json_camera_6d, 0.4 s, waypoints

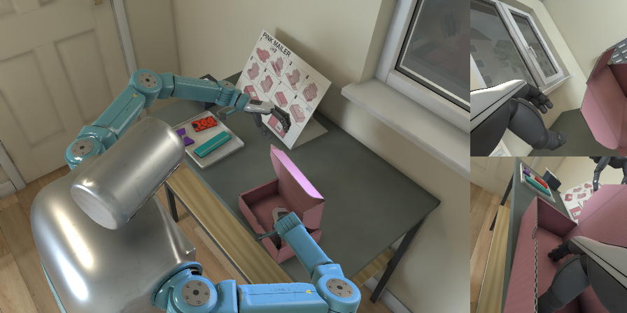R 138 244 1343, 1 66 75, 2 -75 66, 94, tips 17 -6 123, 21 102 125, 4 104 125. L 140 -83 1387, 53 80 28, -78 32 54, 50, tips 15 -14 124, 21 -79 125, 4 -79 125. Base. Camera 1173, 0 -67 -74
{"right": {"position": [0.138, 0.244, 1.343], "rotation": [-1.000, -0.012, 0.023, 0.024, -0.753, 0.657], "gripper": 0.094, "thumb": [0.017, -0.006, 0.123], "index": [0.021, 0.102, 0.125], "middle": [0.004, 0.104, 0.125]}, "left": {"position": [0.140, -0.083, 1.387], "rotation": [-0.344, 0.501, -0.794, -0.778, 0.321, 0.540], "gripper": 0.050, "thumb": [0.015, -0.014, 0.124], "index": [0.021, -0.079, 0.125], "middle": [0.004, -0.079, 0.125]}, "base": [0.000, 0.000, 0.000]}

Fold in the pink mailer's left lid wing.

{"right": {"position": [0.138, 0.247, 1.346], "rotation": [-1.000, -0.011, 0.021, 0.022, -0.753, 0.657], "gripper": 0.094, "thumb": [0.015, -0.005, 0.123], "index": [0.021, 0.103, 0.125], "middle": [0.004, 0.104, 0.126]}, "left": {"position": [0.160, -0.062, 1.409], "rotation": [-0.112, 0.271, -0.956, -0.927, 0.319, 0.199], "gripper": 0.050, "thumb": [0.015, -0.014, 0.124], "index": [0.021, -0.079, 0.125], "middle": [0.004, -0.080, 0.125]}, "base": [0.000, 0.000, 0.000]}
